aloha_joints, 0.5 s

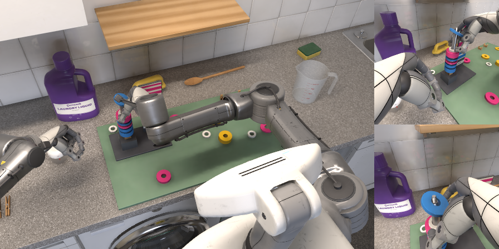R joints 74 28 -72 107 27 -89 139, 697 81 201, 35 49 -80, 82 -57 2, 31, tips 14 17 124, 17 82 124, 7 46 74, -11 43 66. L joints 56 82 -57 117 105 -37 29, 595 241 184, -23 -53 -82, -92 40 0, 0, tips 18 -43 122, 20 -56 123, 7 -47 73, -10 -44 65. Torso joints 792. Camera -78 221 1054, 57 -28 -77, -41 -91 3
[0.973, 1.428, -0.987, 2.051, 1.839, -0.654, 0.499, 0.00, 0.018, -0.043, 0.122, 0.020, -0.056, 0.123, 0.007, -0.047, 0.073, -0.010, -0.044, 0.065, 1.292, 0.484, -1.262, 1.860, 0.463, -1.557, 2.421, 0.29, 0.014, 0.017, 0.124, 0.017, 0.082, 0.124, 0.007, 0.046, 0.074, -0.011, 0.043, 0.066, 0.792]

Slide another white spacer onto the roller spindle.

[0.973, 1.428, -0.988, 2.051, 1.837, -0.654, 0.500, 0.01, 0.018, -0.045, 0.121, 0.020, -0.053, 0.122, 0.007, -0.047, 0.074, -0.010, -0.044, 0.066, 1.289, 0.514, -1.242, 1.930, 0.477, -1.600, 2.425, 0.31, 0.014, 0.017, 0.123, 0.016, 0.085, 0.125, 0.006, 0.047, 0.080, -0.011, 0.044, 0.071, 0.792]
